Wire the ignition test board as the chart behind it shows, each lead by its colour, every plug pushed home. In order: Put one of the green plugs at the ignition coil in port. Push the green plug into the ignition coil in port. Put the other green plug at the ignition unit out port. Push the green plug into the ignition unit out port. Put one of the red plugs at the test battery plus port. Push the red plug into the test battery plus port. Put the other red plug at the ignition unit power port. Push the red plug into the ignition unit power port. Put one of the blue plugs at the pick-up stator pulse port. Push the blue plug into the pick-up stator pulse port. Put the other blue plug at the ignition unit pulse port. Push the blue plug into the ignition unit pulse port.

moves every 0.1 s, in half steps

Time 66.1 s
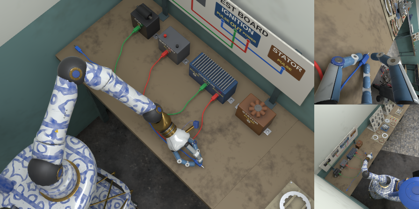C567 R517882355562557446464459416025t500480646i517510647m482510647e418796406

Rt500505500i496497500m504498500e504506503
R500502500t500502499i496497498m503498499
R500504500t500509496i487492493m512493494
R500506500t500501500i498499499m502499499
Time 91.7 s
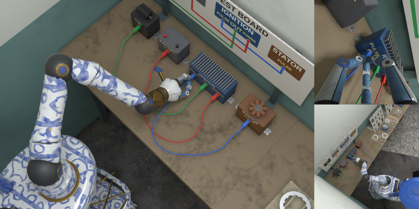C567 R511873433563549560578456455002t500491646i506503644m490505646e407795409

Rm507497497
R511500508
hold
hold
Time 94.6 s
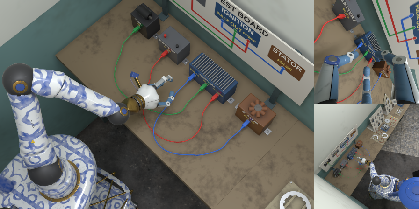C567 R492845414563549560577456455045t500469646i527515646m474515646e387766385

hold
hold
hold
hold
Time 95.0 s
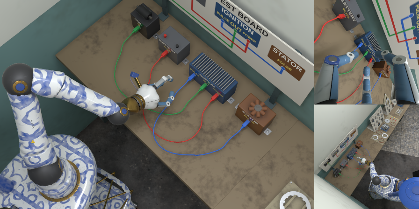C567 R492845414563549560577456455045t500469646i527515646m474515646e387766385

done
